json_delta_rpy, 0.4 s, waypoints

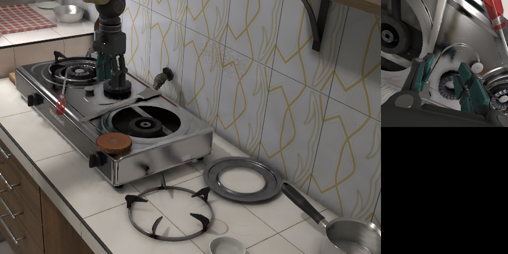R 846 -114 185, 1 -1 -100, -11 99 -1, 52. Camera -46 -1312 836, 64 61 -48, 72 -69 8

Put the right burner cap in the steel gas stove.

{"arm": {"position": {"x": -12.4, "y": 83.8, "z": 0.9}, "rotation": {"roll": 0.2, "pitch": 0.1, "yaw": -0.4}}}
